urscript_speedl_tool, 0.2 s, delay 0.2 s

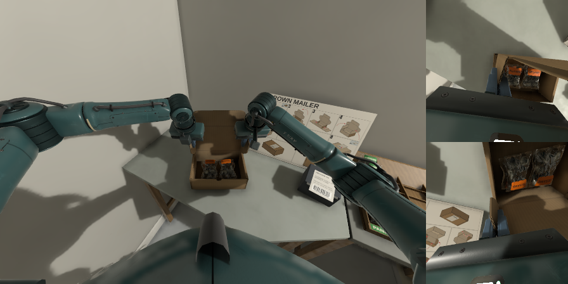R 130 399 421, -3 96 29, -99 0 -10, 6. L -84 397 413, 3 95 31, 99 0 -12, 2. Base. Head 0 43. Camera 561, 0 68 73, 100 0 0

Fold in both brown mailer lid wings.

speedl(in_tool([0.079, -0.004, 0.037, -0.11, -0.61, 0.22]), a=5) # right
rq_move(238) # right
speedl(in_tool([-0.089, 0.003, 0.033, 0.04, 0.93, -0.26]), a=5) # left
rq_move(254) # left
set_base([0.000, 0.000, 0.00])
set_head([0.00, 0.00])
